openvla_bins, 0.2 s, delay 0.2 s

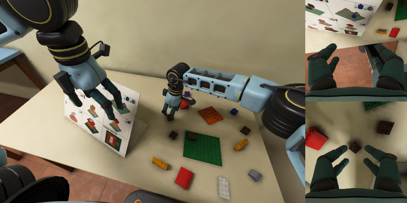R 93 48 615, 0 67 75, -51 64 -58, 38, tips 19 -27 131, 19 27 131, -19 27 131, -19 -27 131. L -143 6 330, 0 66 75, 92 30 -26, 89, tips 19 53 131, 19 -52 131, -19 -52 131, -19 52 131. Base. Head 14 49. Camera 563, 0 -66 -75

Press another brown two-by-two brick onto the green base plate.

128 132 134 128 128 128 72 128 133 128 128 124 128 128 124 128 128 132 128 128 128 128 128 128 128 203 128 128 128 128 128 128 128 128 128 128 128 128 128 128 128 128 128
